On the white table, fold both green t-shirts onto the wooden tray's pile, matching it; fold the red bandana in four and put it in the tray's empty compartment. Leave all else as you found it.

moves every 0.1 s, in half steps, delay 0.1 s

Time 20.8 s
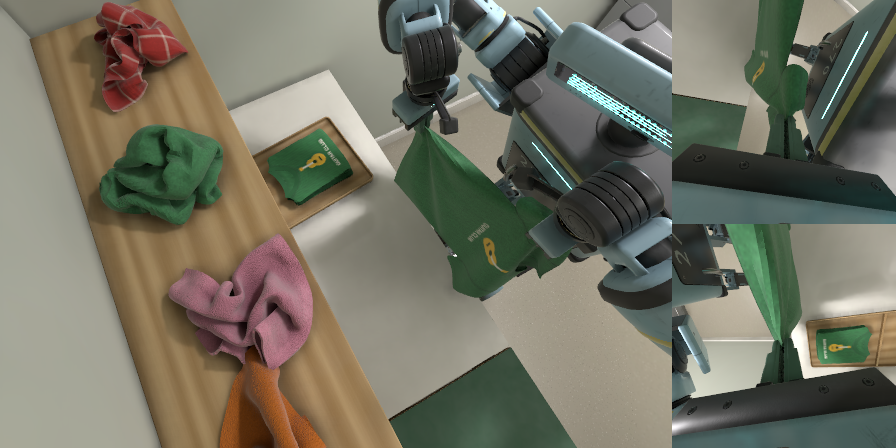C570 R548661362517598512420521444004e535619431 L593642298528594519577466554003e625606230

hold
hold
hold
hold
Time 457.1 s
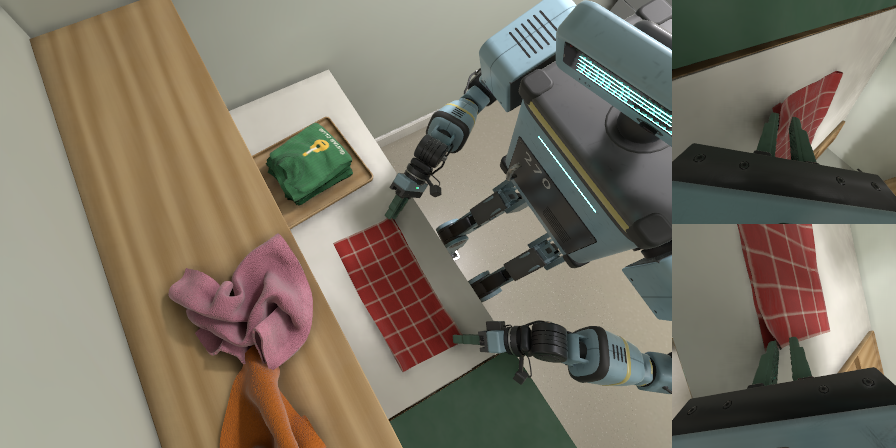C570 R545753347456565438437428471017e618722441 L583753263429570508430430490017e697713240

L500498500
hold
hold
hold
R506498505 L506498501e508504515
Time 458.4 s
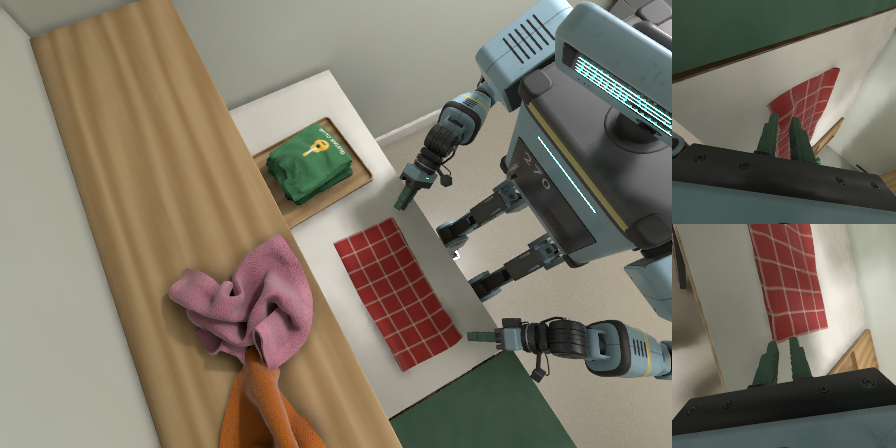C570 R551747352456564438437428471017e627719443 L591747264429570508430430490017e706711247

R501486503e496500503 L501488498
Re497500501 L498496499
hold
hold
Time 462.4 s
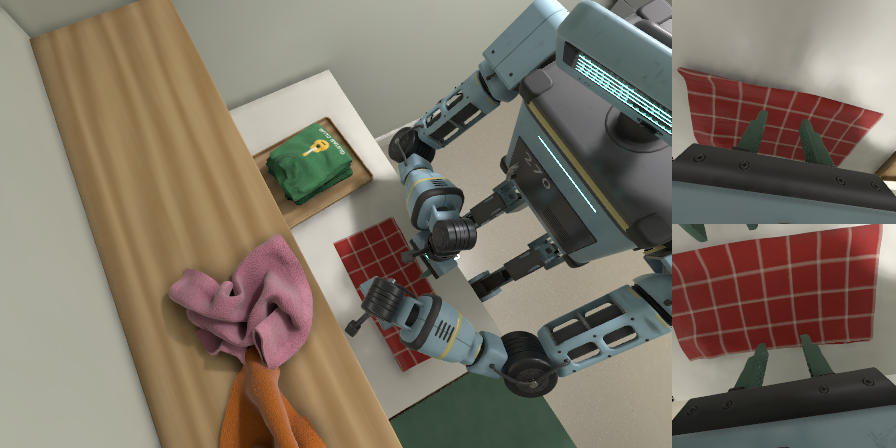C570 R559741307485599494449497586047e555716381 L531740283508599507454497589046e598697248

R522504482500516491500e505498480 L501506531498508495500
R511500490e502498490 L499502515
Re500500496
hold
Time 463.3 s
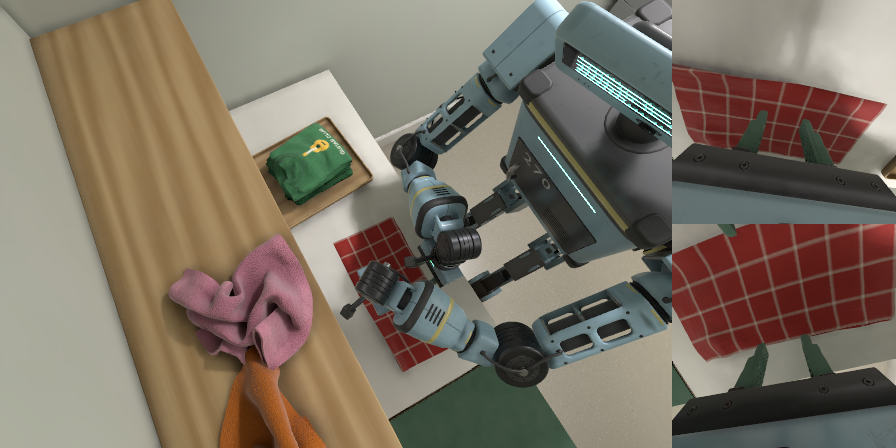C570 R563741303489599495458500591047e556716377 L531741289511599505458500591046e594695252

R500530500e488492512 L497530496
R497538501e484490515 L495540496
R500546500e482490514 L496546494
R500546500e481488513 L496546494
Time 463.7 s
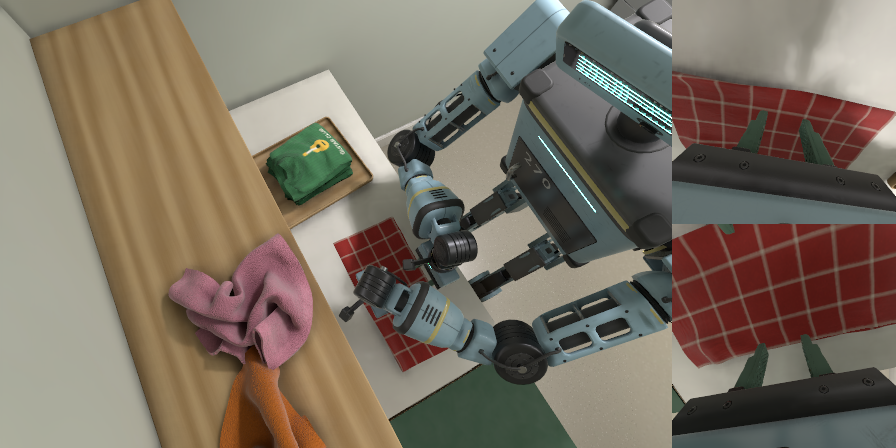C570 R563748304489599495458500591047e554714379 L530748288511599505458500591046e595696254

R500540500e484490510 L498542495
R500530500e488492507 L497530496
R500518500e491494505 L496516498
L498508499
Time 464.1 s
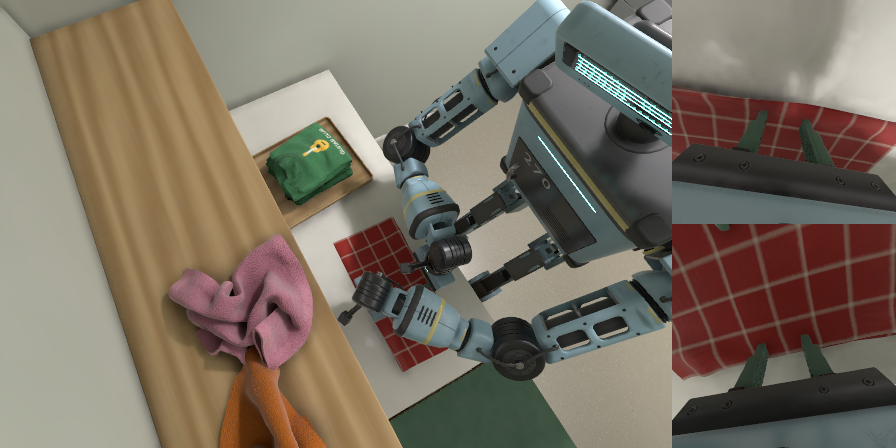C570 R563756304489599495458500591047e551712380 L530756287511599505458500591046e595698255

L500502500
hold
R500500500
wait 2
R498502499 L500502500
R498506499 L502506501
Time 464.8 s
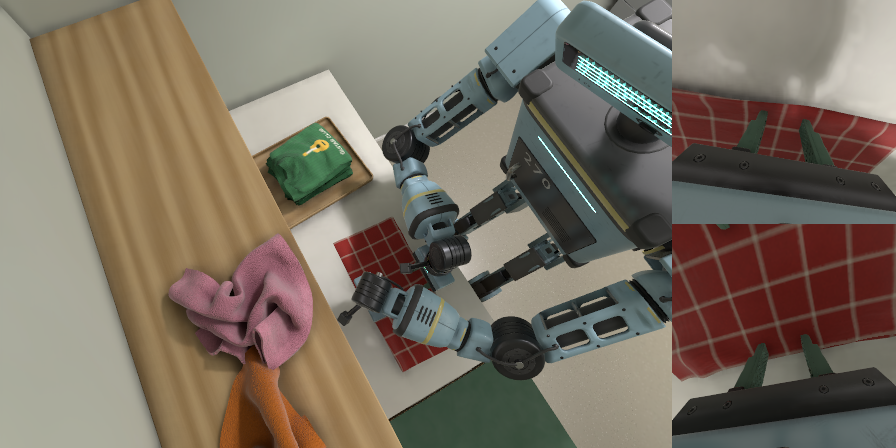C570 R563757304489599495458500591047e551712381 L530757287511599505458500591046e595699256

R500508500 L502508501
R500508500 L502508501
R500506500 L500508500
R500506500 L500510500
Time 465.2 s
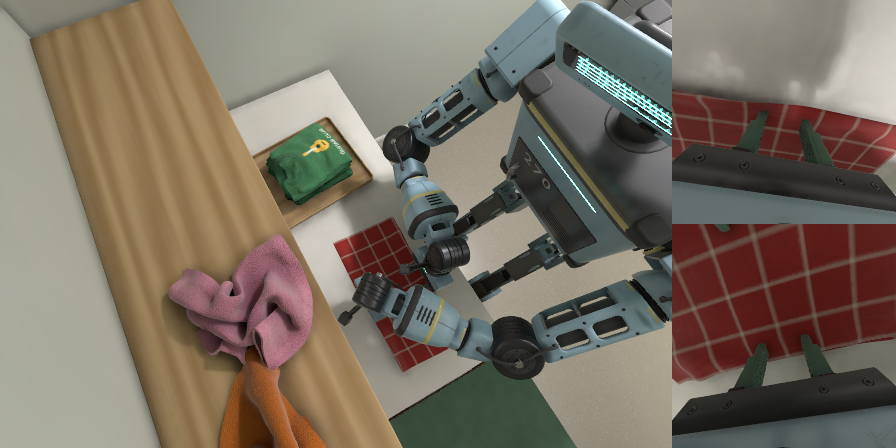C570 R563758304489599495458500591047e551712381 L530758287511599505458500591046e596699256

R498506499 L500508500
R498508499500500500497 L502510501
R498508499500502500490
hold
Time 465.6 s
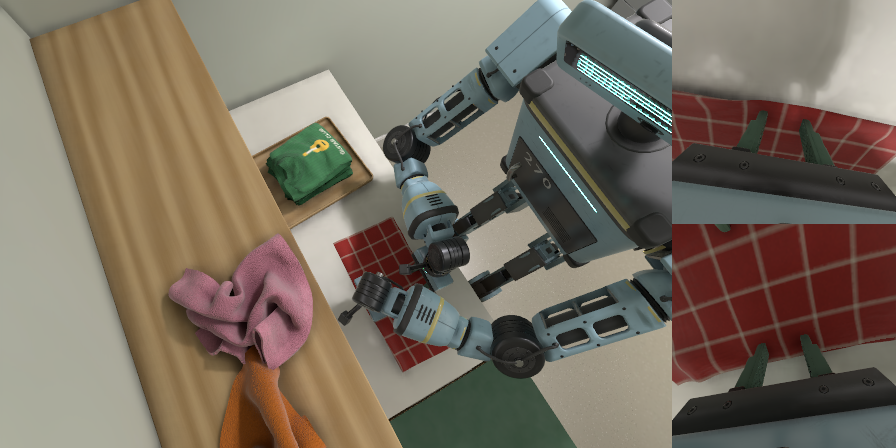C570 R563758303489599495458500591039e551712381 L530758287511599504458500591046e596699256

R500508500498500499509
hold
R499508502500500500500
hold
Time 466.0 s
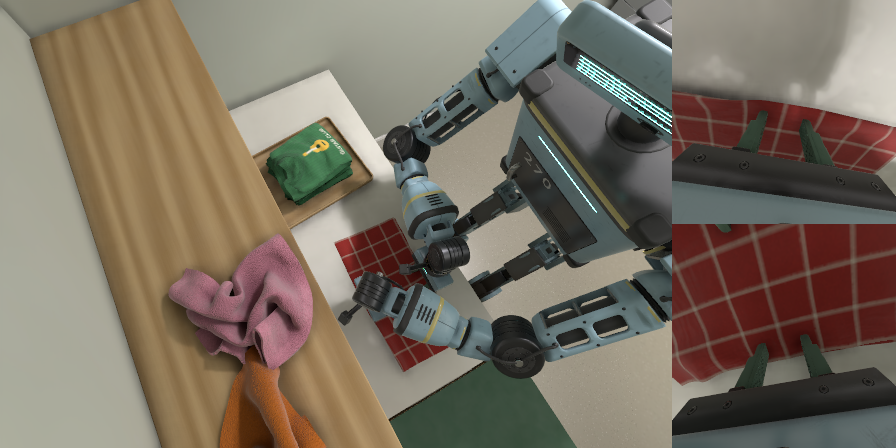C570 R563758303489599495458500591046e551712381 L530758287511599504458501591046e596699256

hold
R499508502500500500491 L500510500502500501491
L500508500
R499506502500500500491 L502508501501500498491
L502508501501500498491
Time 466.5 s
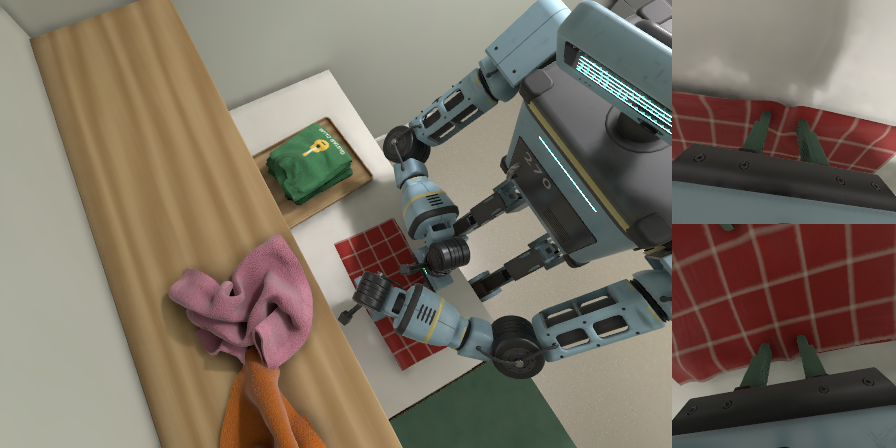C570 R563758303489599495458500591037e551712381 L530758287510599504458501591037e596699256

R498506499498500499491 L502506501503500499491
L501506498502500501491
R500506500500500500491 L501508498500500500491
L500508500501500498491
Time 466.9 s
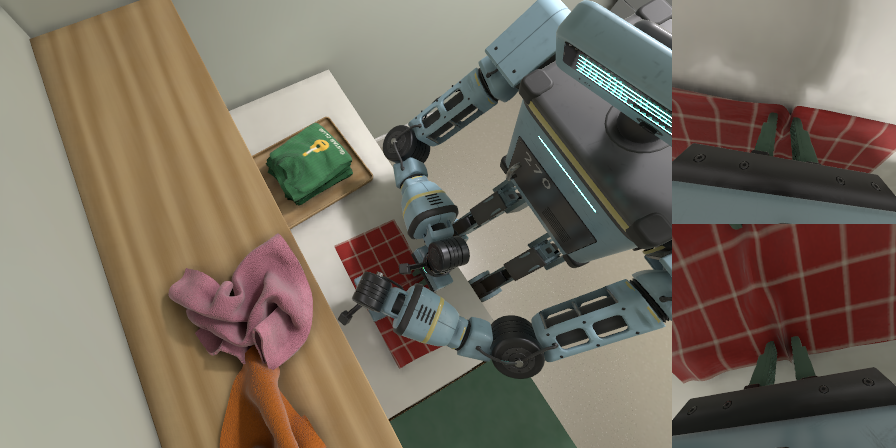C570 R563758303489599495458500591022e551712381 L530758287510599504458500591020e596699256

R500508500500500500494 L502508501501500498493
L503508499500500500495
R500506500500500500497
L501508498500500500497
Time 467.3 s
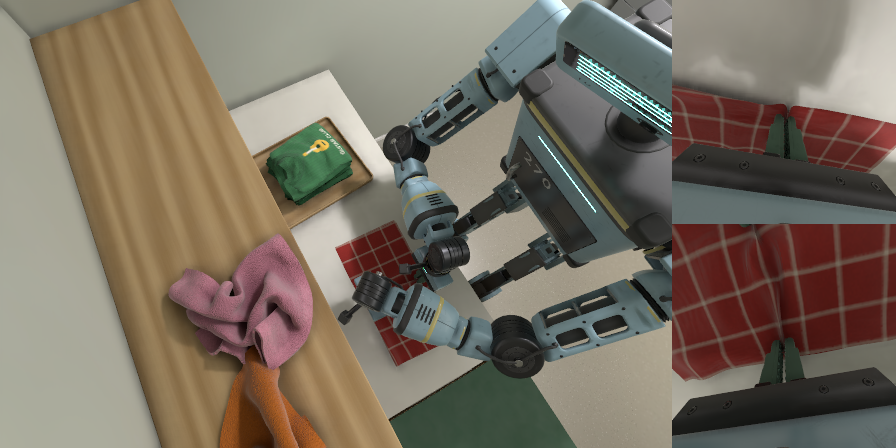C570 R563758304489599495458500591006e551712381 L530758287511599504458500591004e596699256

hold
hold
R500508500500500500497 L501510498
hold
L501508498
R500506500
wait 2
R500500500 L501502498
R500494500e487488499 L502496496
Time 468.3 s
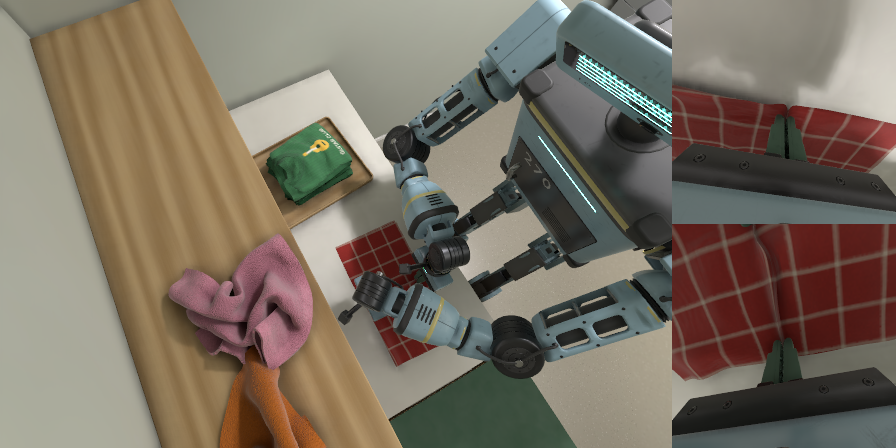C570 R563758304488599495458500591002e551712381 L530758287510599504458500591002e596699256

R500484500e480480495 L501486498
R500474500e478476494 L500474500
R500468500e477472493 L500468500
R500464500e473466492 L500464500
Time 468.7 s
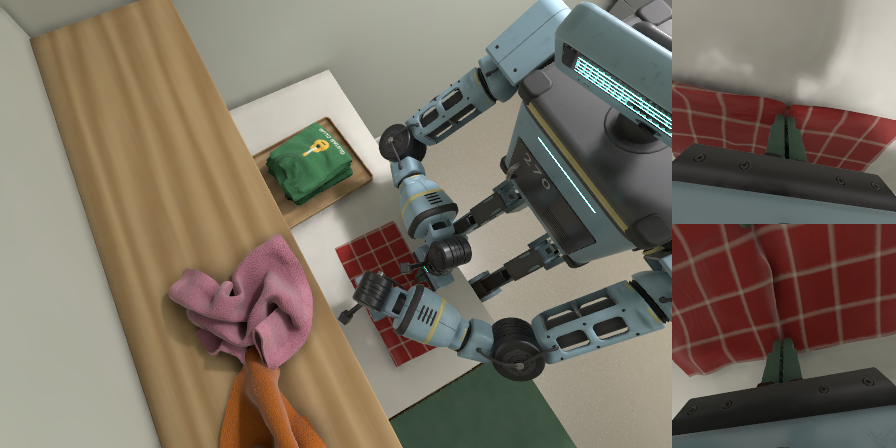C570 R563755304488599495458500591002e548709380 L530755287510599504458500591002e596699255

R500464500e469462490 L500464500
R500464500e471462491 L501466498
R500470500501500498500e481472493 L501470498
R500476500 L500476500
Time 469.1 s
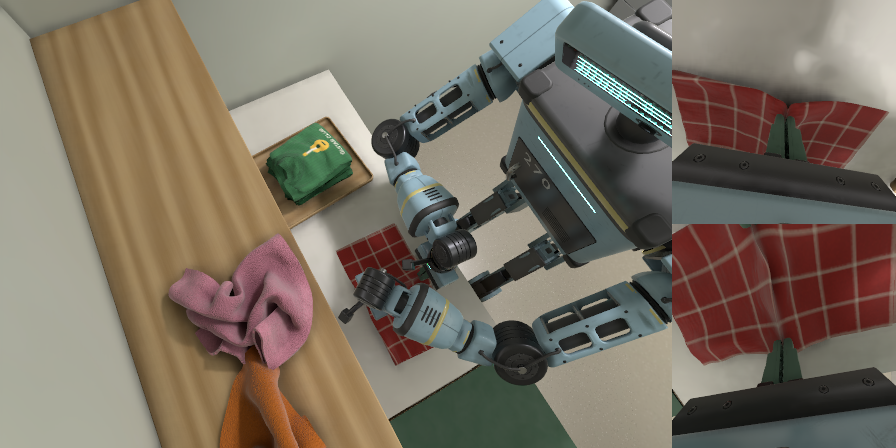C570 R563748304488599495458500591002e542701378 L530748287510599504458500591002e595696253

R502488501 L500488500
L500496500
R500500500
hold
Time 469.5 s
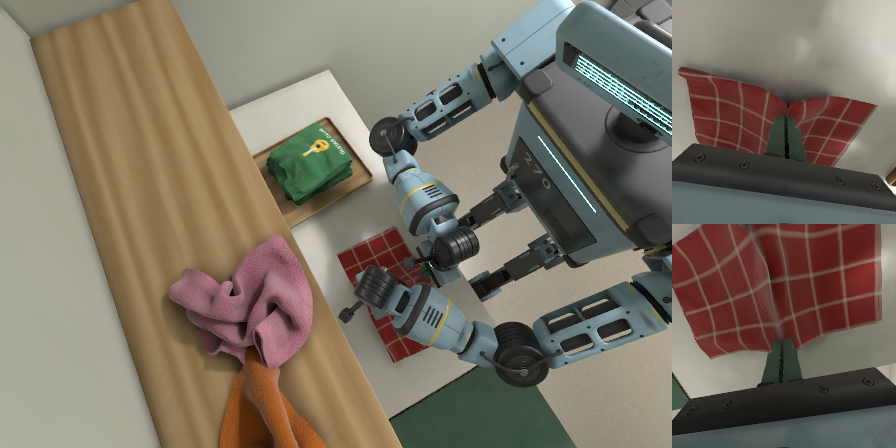C570 R563744304489599495458500591002e541699378 L530744287511599504458500591002e594695252

hold
R500498500 L500500500
R500488500500494500500 L500488500501494498500
R500476500500492500500 L500474500501492498500
R500460500500494500500e477462492 L500458500500494500500
R501446498e471448486 L500448500e490468480
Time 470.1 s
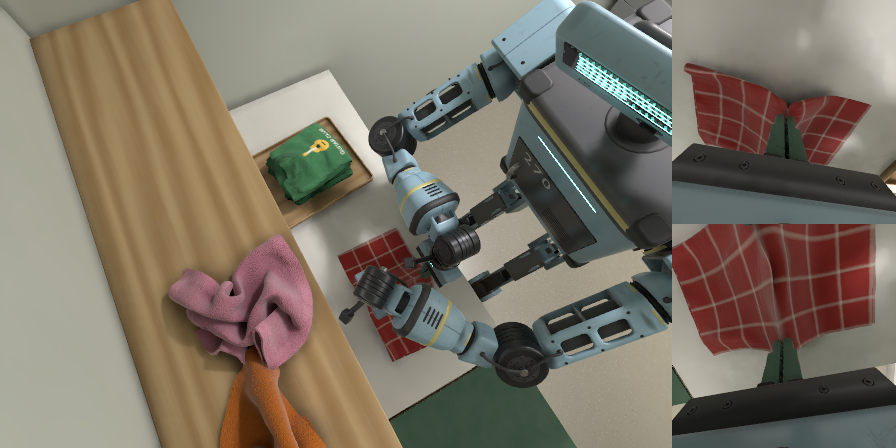C570 R563742304489599494455500589002e540698377 L530741287511599505455500589002e594694252

R500440500e469438486 L500440500e485450471
R502440501e469432486 L500440500e485442471
R500438500e473428487 L500438500e486440474
R500436500e477430487 L501434503e487436476
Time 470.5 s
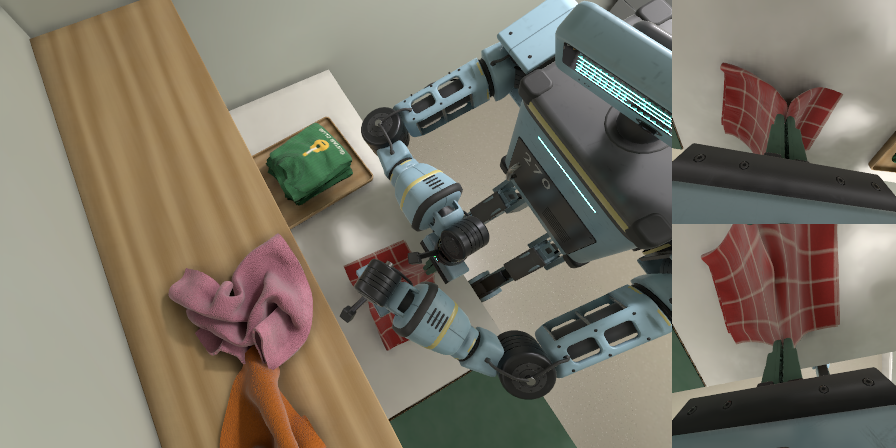C570 R563729304489599494454500589002e533685374 L530729287510599505454501589002e591685247

R502436501e481432489 L500436500e488434479
R502440501e485434491 L500440500e489436481
R500450500500498500500e487438494 L500452500e493446486
R497464501500496500500e492456498 L502464496502496501500e498466490
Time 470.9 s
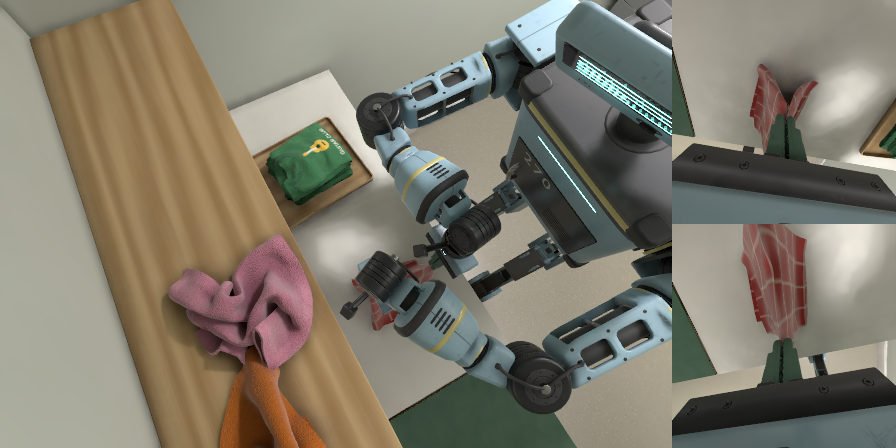C570 R563716304489599494454500589002e529670372 L530716287511599505454500589002e588671243

R494474504502490501500 L500472491502490501500
R489478506504482502500 L500476487504484502500
R485480508505476503500 L501482485504478502500
R482482509505474503500 L501484483505474503500
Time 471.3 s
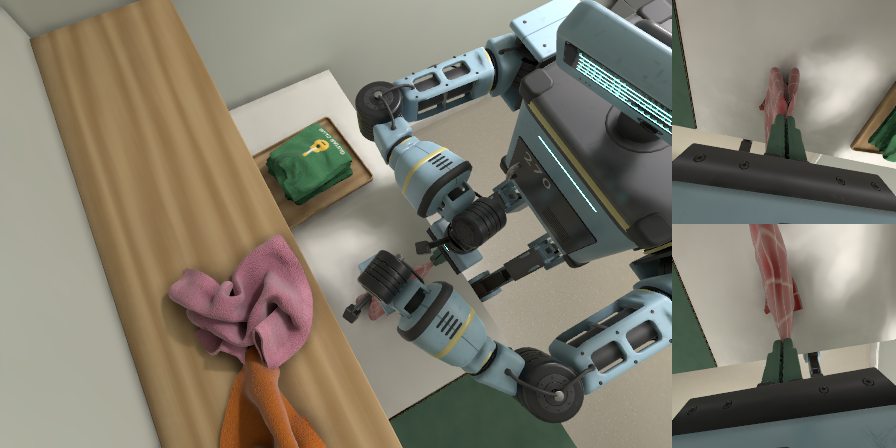C570 R562709304489599495448499585002e527663372 L530709285509599507448499585002e589666240

R480486510505474504500 L501486483505472503500
R478490509505474504500 L501490483505472504500
R479494508505474504500 L500494482505476504500
R480496506505478504500 L499496484505478504500
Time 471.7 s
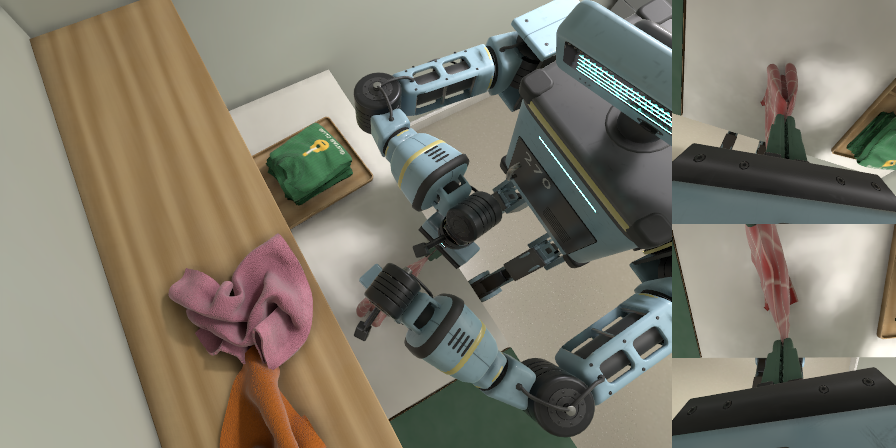C570 R557706306487599496432494574002e526660375 L530706282505599512432494573002e592666235

R479498503504480506500 L500496487505478504500
R479498503506478507500 L500498487504478506500
R477498502506478507500 L499498488506480507500
R477498502506480507500 L500498487506480507500
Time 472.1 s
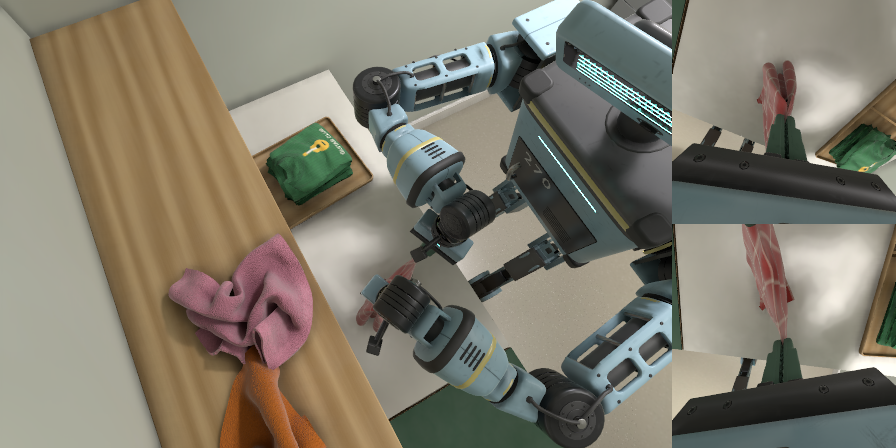C570 R553705307484599497422489561002e526658377 L530705278498599516421489561002e596668231

R475498502503480508500 L497498488506478507500
R475498502503480508500 L497498488506478507500
R475498502505480509500 L497498488506480507500
R473498501505480509500 L497498488503480508500
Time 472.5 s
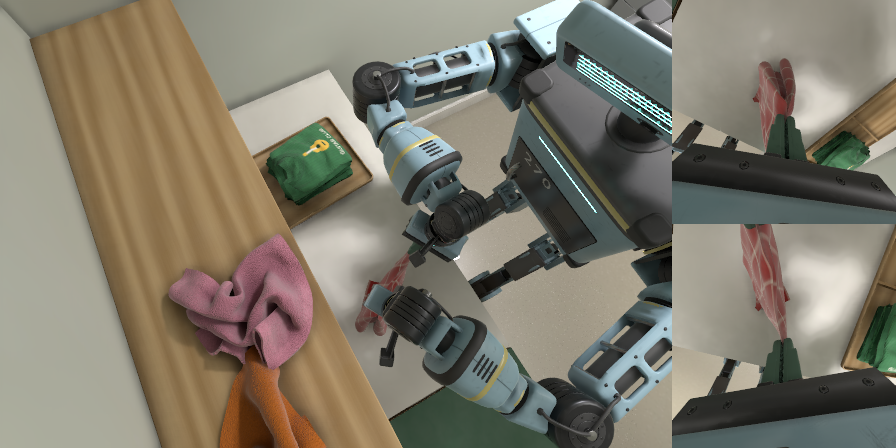C570 R548705308479598497414483548002e525656378 L530705276490598519414482547002e600669227

R472498498504480511500 L496498489503480508500
R471498500504480511500 L496498489504480511500
R472498498504480511500 L496498489504480511500
R470500497502480510500 L496500489504480511500e516518490
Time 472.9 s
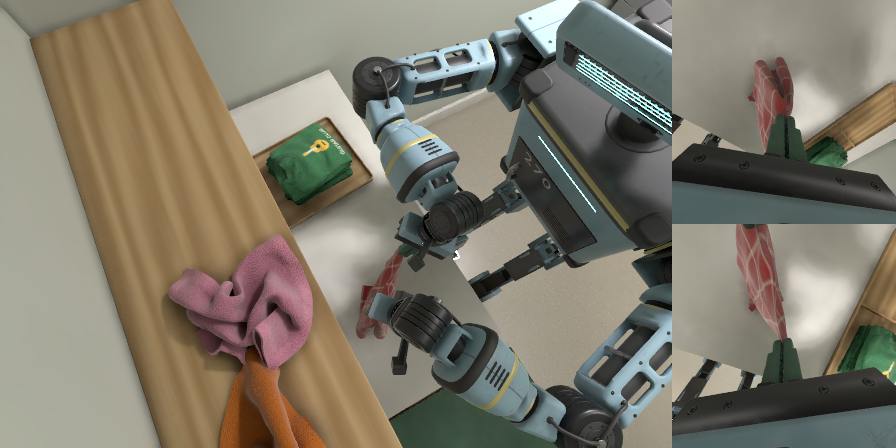C570 R542705308472596497409475534002e525654379 L529705273481596520409475534002e603671224

R471500495502480510500 L494500490504480511500e515520492
R470500497504480511500 L494500490502480510500
R469498494503480512500 L494498490502480510500
R469500494501480512500 L494500490501482512500
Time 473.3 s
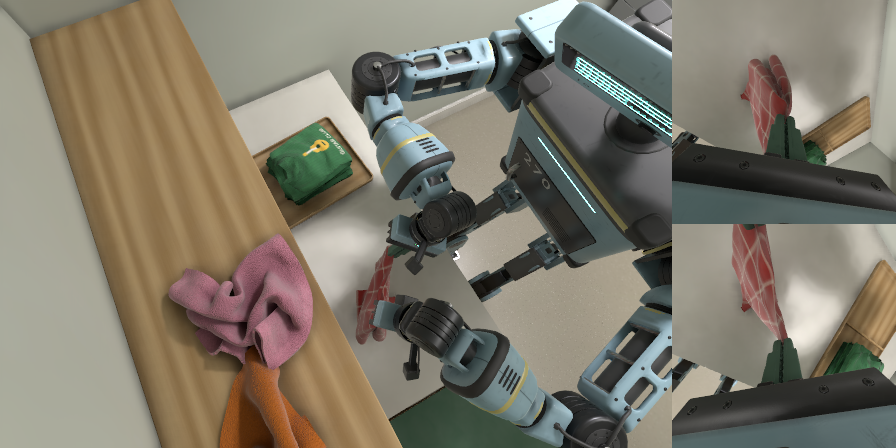C570 R535704307466594495407467519002e524653381 L528704271471594518407467519002e607674222

R469500494501482512500 L494500490501482512500
R469500494500482513500 L493500492501482512500
R468500494499480513500 L493502492501480512500
R468500494499480513500 L492500494500480513500
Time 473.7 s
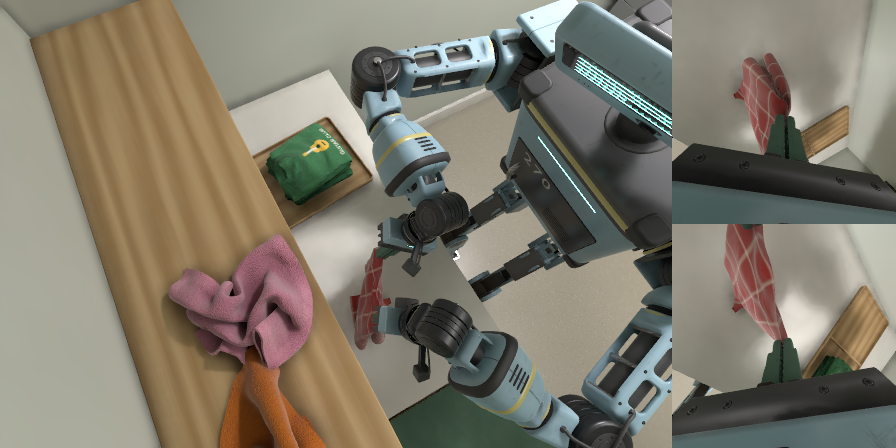C570 R529704306458590491409459506002e524651383 L526704269461591514409459506002e609676220

R466500493499482513500 L490500493500482513500
R467500491500482513500 L490500493499482513500
R467502491500482513500 L490502493499482513500
R465500490498482514500e499492513 L488502492498482514500
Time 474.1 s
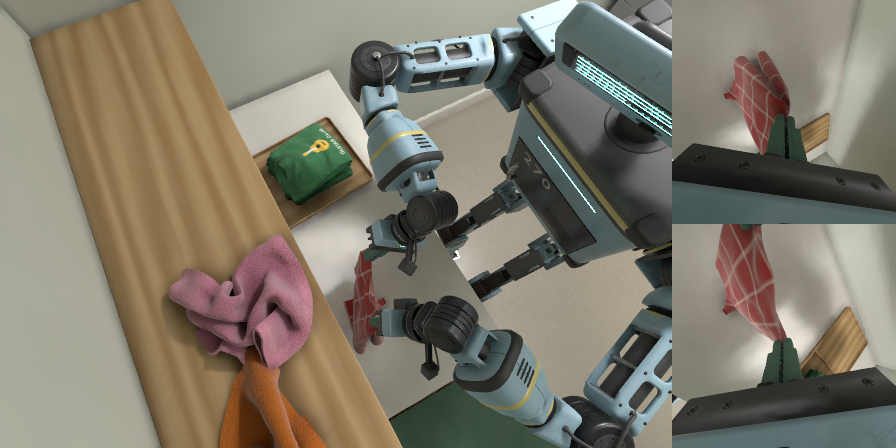C570 R522705304452586484413451493002e523651386 L524705268450586508413451494002e611678219

R462500491497482516500 L486502491498482514500
R463500489497482516500 L486500493498482514500
R461502488496484514500 L483502494498482514500
R459502488496484514500 L481502493498482514500
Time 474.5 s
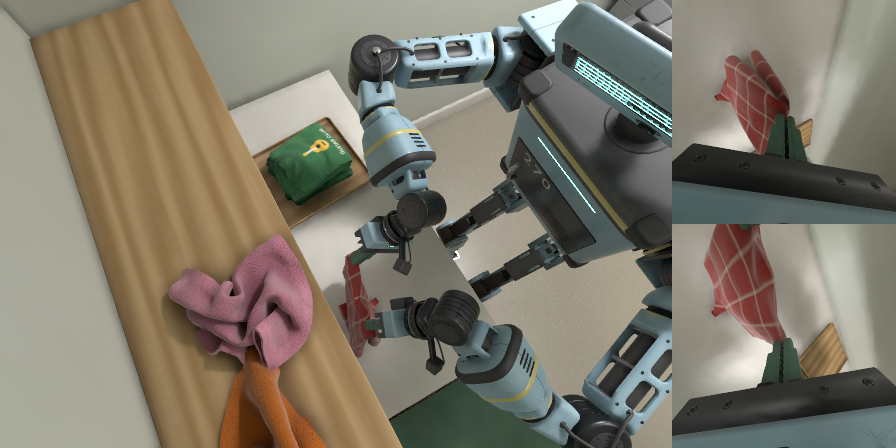C570 R514705302446580476421441483002e523650389 L522705266441581500420442483002e612681220

R459500488495484515500 L478502494495484515500
R459500488495484515500 L478502494495484515500
R456502486495484515500 L477502492493484514500
R452502484493484514500 L472500489493484514500
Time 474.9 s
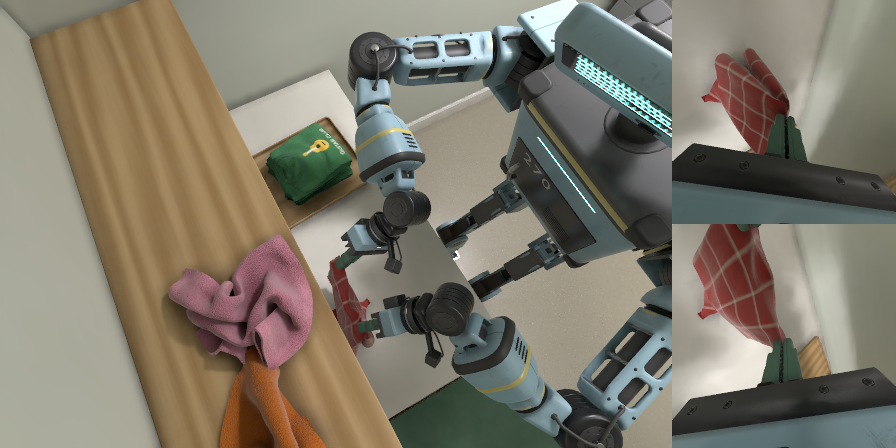C570 R505705300441574467430433476002e523651392 L517705265433574490430433476002e611683222

R449502481493484514500 L465500490493486514500
R445502481493486514500e501504507 L461502488493486514500e483504518
R440502478492486516500 L456504486493486514500e482502520
R436500477491488515500 L450502483492486516500
